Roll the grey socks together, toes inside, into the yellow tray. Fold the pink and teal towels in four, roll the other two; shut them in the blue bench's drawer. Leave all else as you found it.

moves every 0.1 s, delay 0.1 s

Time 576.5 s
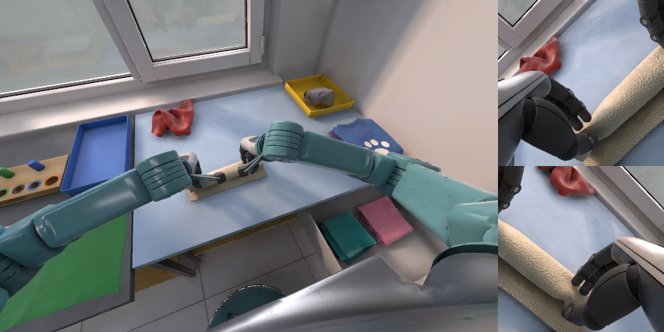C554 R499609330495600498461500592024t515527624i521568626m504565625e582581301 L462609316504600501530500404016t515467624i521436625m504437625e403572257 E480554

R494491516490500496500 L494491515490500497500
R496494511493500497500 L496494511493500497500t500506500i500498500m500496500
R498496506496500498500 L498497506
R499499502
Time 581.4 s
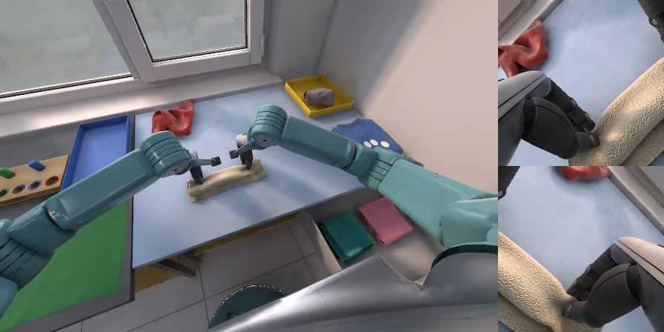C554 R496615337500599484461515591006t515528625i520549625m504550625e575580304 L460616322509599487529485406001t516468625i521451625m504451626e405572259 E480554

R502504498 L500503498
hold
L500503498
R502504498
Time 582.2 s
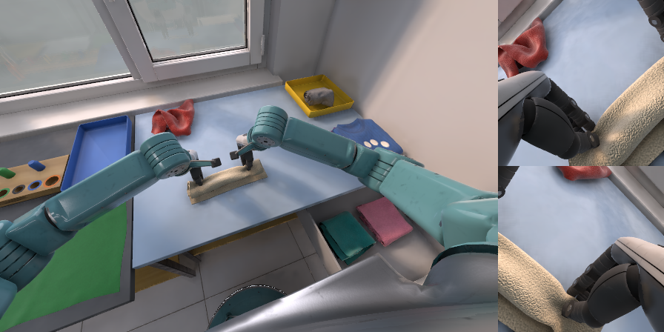C554 R496615336500599484461515591006t515528625i520549625m504550625e575580304 L460616322509599487529485406001t516468625i521451625m503453626e405572259 E480554

hold
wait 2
R500503503501500500500 L498502502501500500500
R498502507502500501500e500497502 L496502507502500501500
R496502513504500501500 L494501513503500502500
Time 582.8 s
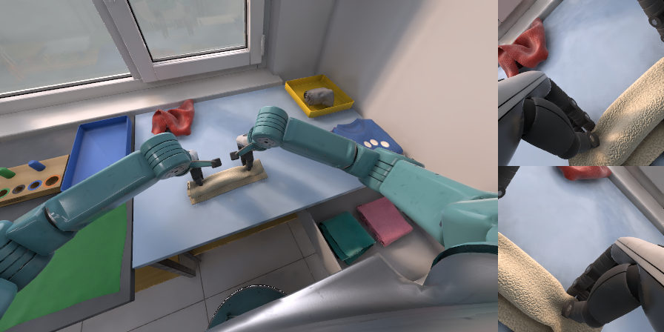C554 R496615336500599485461514591006t515528625i520549625m504550625e575581304 L460616322509599488529485405001t516468625i521452625m503453626e405572259 E480554

R495501517506501502500 L493500518505500502500
R495500516507501503500 L492500519506500502500
R496499513509500504500 L493499517508500502500e498496501
R499498507513500505500 L496497509512500504500
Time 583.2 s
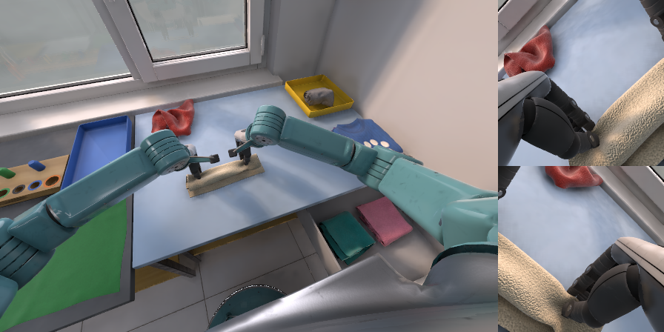C554 R494615342497600492461507592006t515528625i520549625m504550625e574580305 L457615328507600494529492405000t516468625i521452625m503453626e406571260 E480554

R501496500516500506500 L499495500516500505500
R503496495517500507500 L501495495517500505500
R503496493517500507500 L502495494518500506500
R504496491517500507500 L503496491518500506500
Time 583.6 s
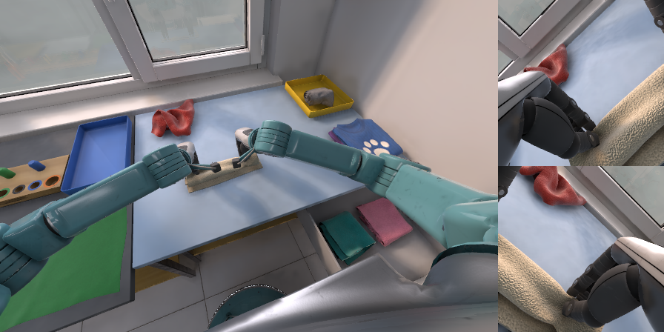C554 R493613344489599512461484591005t515530625i520549625m504550625e580582301 L457613330501599514529513405000t516467625i521451625m503453626e404573257 E480554

R504496490517500507500 L503496489518500505500i499509496
R505497488516500507500 L504497488517500505500e498510490
R505498487516500507500e516508480 L504498487517500506500e500510491
R506500486517500507500e515508478 L505500485517500506500e502512490
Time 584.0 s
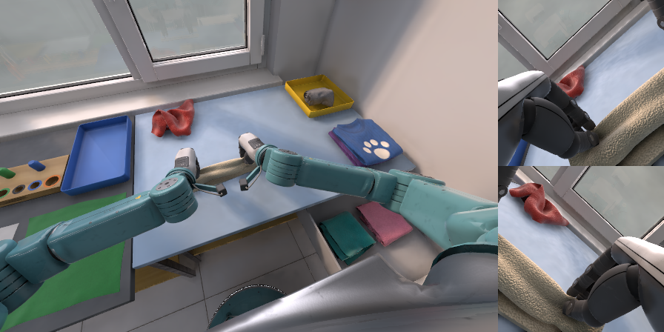C554 R495611340479591535464460584004t515530625i520549625m504550625e586586293 L458611327493592539527539412000t516466624i520451625m503452626e402577252 E480554

R507501484517500507500e514509476 L506501483517500505500e503513489
R507503482516500507500e513510474 L507503482517500505500e505514489
R507505481515500507500e511509474 L507504481516500505500e506514490
R507507481512500505500e510507477 L507507480513500504500e507513490
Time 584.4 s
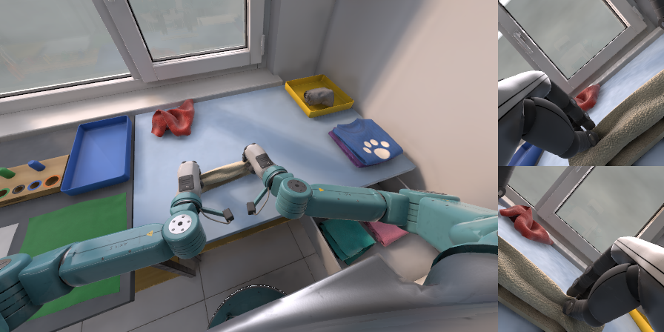C554 R497610334470578555469438572003t515531624i520549625m504550625e592590283 L460611321487579560523561425000t516466624i520450625m503452626e403582248 E480554

R507509482509500504500e508505481 L507509482510500503500e507512491
R505510487505500502500 L505510487
R503509492 L503509492
R502506496 L501507496
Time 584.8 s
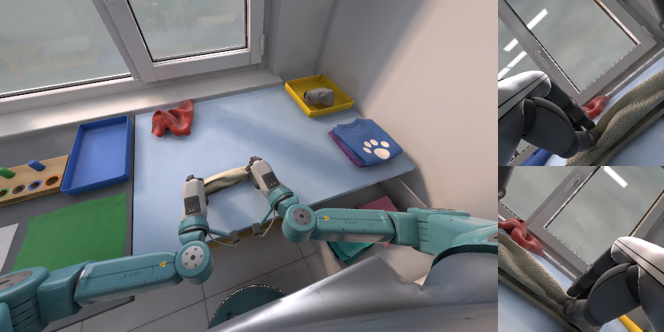C554 R499613328466568565473427563003t515531624i520549625m504550625e596592276 L463613314484568571520573435000t516465624i520450625m503452626e406587244 E480554

hold
L499505500
L499505500
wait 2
R501503500494501497500t501513497i500491497m500497498 L499504499493500499500t500489497i500509497m501504497
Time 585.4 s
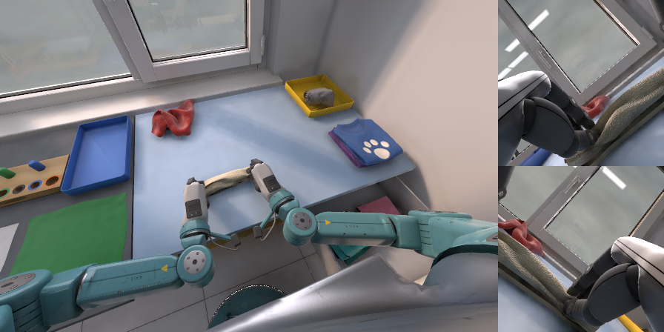C554 R500614327465568565473426562003t515532624i520549625m504550626e596592275 L463613313484568572520573435000t516464624i520449626m503452626e406588244 E480554

R501503500488501495500t501506498i501501499m500505499 L499504499487500497500t500497498i500499499m501495498
R501503499485500494500t500498500i501512501m500512500 L499504498484500496500t499506500i500488501m501487500
R502502499485500493500t500494500i500513500m500514500 L499504498484500496500t499509501i500486500m501488500e497494505
R501502499485500493500t500492501i500516500m500512500 L499502498484500496500t498513502i500487499m501486500
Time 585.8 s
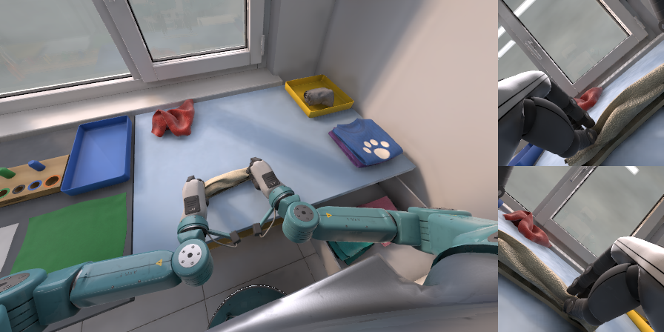C554 R500614326469577556470436571006t515534624i521553627m504557625e596592277 L463614312487577562523563426002t517462623i521445627m504445626e405587244 E480554

R501501499485500493500t500493500i500512497m500508499 L500502499484500495500t498514502i500490497m501489499
R500499498485500494500t500498500i500509497m501505499e494494517 L501502498484500495500t497516502i500496498m500496499
R500499498485500494500 L501502498484500496500t497516502i500501500
R501499499485500493500t500501500 L500502498484500496500t497516502m500502500
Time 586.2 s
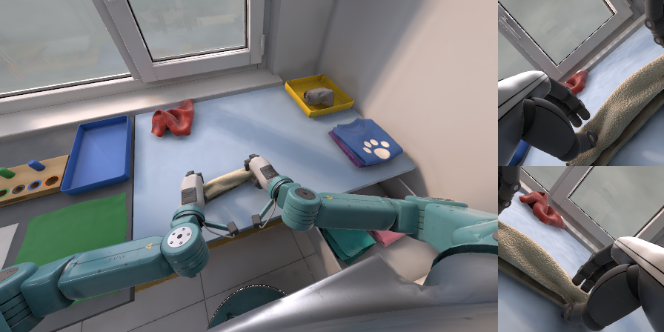C554 R501615324477590538465456583028t515526624i521570624m504569625e594590283 L464614311492589544527544415020t517466622i521431624m505431625e404585246 E480554

R501499499485500493500i500499501m500499501 L500502498484500496500t497516503
R500499499486500494500i500498501m499497501 L500502498484501495500e499493507
R500500499487500494500i500497502m499496501 L500502498485501496500t497513502
R501501499491500496500i500497501m499496500 L500503498490500498500t497511501
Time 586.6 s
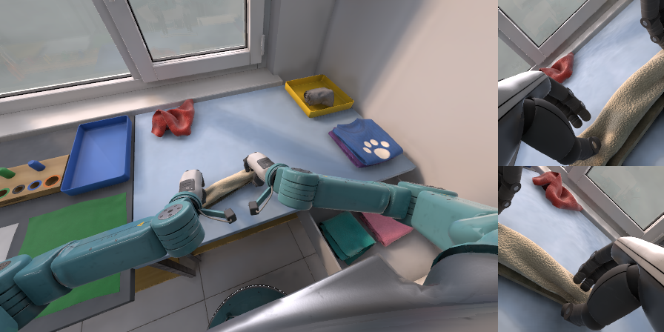C554 R501614323485597521462475589029t515527624i521572624m505571625e590588289 L464614310497596526529526408025t516473624i521434625m504433625e404582249 E480554

R501502500i500497501m499496500 L500503498495500499500t496509501
Ri500497501 Lt496507501
Rm500497500 Lt496505501
Lt496504500
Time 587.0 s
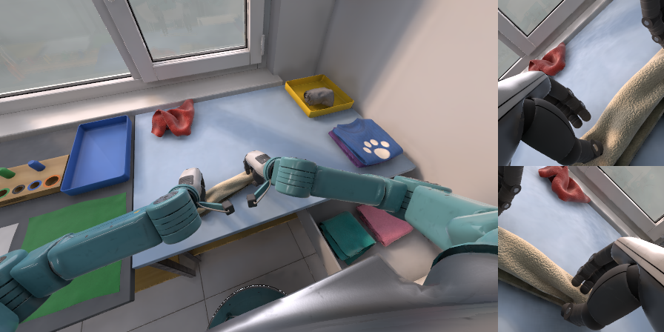C554 R501614322489599511461485591025t515527624i521567625m504567626e588587291 L464614309501599515530514406029t516478625i521434625m505433625e404581250 E480554

Lt496503500
R501500501498500499500 L499500500498501500500t496502500
R500495502495500498500 L499495501495501499500t496502500
R499489505492500496500 L498488504492500498500t496501500
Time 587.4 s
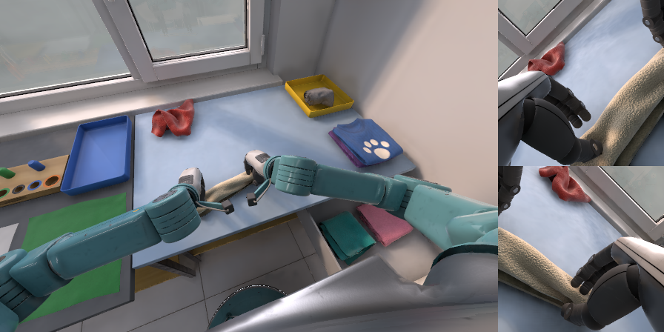C554 R501613322490599509461487591024t515527624i521566626m504566626e588587291 L464613309501599513530512405028t515477625i521434625m505433625e404581250 E480554

R498482508489501495500m499499499 L498481507489500497500t497500500
R496478510488500495500 L497477510487500496500t499498500
R495477513487500495500m500501500 L496477513486501496500t502496500
R495480513489500495500 L496481513488501496500t503496499e503483516
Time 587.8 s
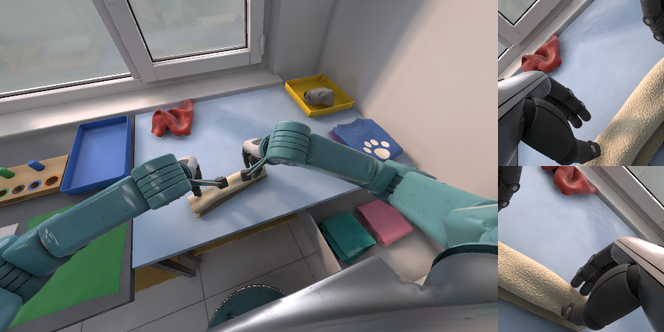C554 R500606325496600494461504592023t515527624i521566626m503565625e581584298 L463606311506600497530495405028t512477625i521434625m505433625e405577255 E480554

R496485511491500496500 L496485511491500497500
R497491507494500498500m500501500 L498490507494500498500
R499496503
hold
